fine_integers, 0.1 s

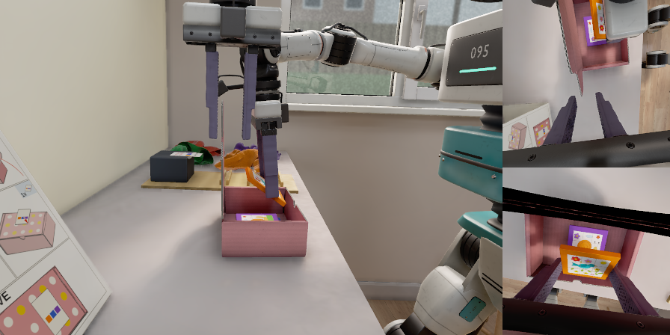R 526 -14 98, -10 -1 -99, 5 -100 0, 87. L 601 151 222, 1 -1 -100, -100 -5 -1, 36. Camera 584 652 277, -3 -98 -21, -100 3 3
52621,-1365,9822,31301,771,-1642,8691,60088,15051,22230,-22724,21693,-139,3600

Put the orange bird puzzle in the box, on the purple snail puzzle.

52810,-1242,9322,31298,774,-1633,8491,60087,15069,22227,-22726,21691,-139,3600
